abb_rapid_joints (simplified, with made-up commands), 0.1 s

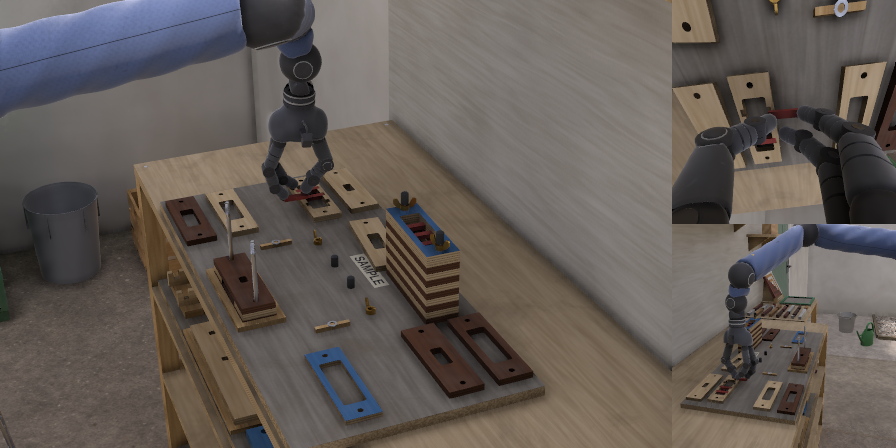R joints 99 7 -113 83 -63 15 -1, 800 146 75, -4 12 -99, -98 18 6, 13, tips 0 -21 176, 15 26 179, -15 4 175. Torso joints 737. Base. Camera 201 -1721 1025, 30 83 -47, 93 -36 -3
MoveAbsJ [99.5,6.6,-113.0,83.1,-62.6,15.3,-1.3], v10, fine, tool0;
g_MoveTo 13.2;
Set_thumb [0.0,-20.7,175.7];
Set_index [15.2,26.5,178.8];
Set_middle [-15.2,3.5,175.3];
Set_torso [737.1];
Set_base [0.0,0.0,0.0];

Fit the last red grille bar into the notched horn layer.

MoveAbsJ [96.7,10.5,-110.9,79.2,-57.5,19.6,-7.4], v200, fine, tool0;
g_MoveTo 0.0;
Set_thumb [0.0,-13.8,173.3];
Set_index [15.2,16.8,176.1];
Set_middle [-15.2,3.4,175.3];
